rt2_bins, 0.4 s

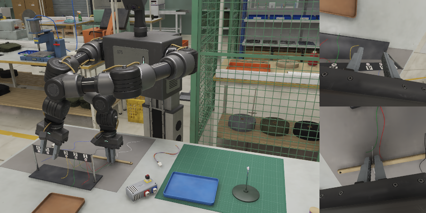R 371 55 821, 0 0 -100, 28 -96 0, 10. L 609 -30 948, 13 -28 -95, 27 -91 31, 44. Base. Camera 1154 894 1537, -75 -54 -38, -58 82 -3

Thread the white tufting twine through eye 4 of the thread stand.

0 128 128 124 128 128 128 232 101 128 143 127 134 126 153 128 128 128
